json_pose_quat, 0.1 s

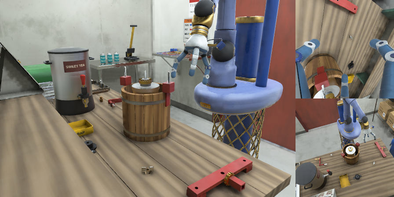R 447 127 1090, 42 13 -90, 88 -31 36, 118, tips 0 -67 147, 58 34 147, -58 33 147. Base. Camera 1057 656 1266, -59 -75 -31, -78 62 -2
{"arm": {"position": [0.447, 0.127, 1.090], "rotation": [0.073, 0.780, 0.584, 0.212], "gripper": 0.118, "thumb": [0.000, -0.067, 0.147], "index": [0.058, 0.034, 0.147], "middle": [-0.058, 0.033, 0.147]}, "base": [0.000, 0.000, 0.000]}

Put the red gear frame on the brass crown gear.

{"arm": {"position": [0.461, 0.174, 1.064], "rotation": [0.045, 0.793, 0.563, 0.228], "thumb": [0.000, -0.067, 0.146], "index": [0.058, 0.033, 0.147], "middle": [-0.058, 0.033, 0.146]}}
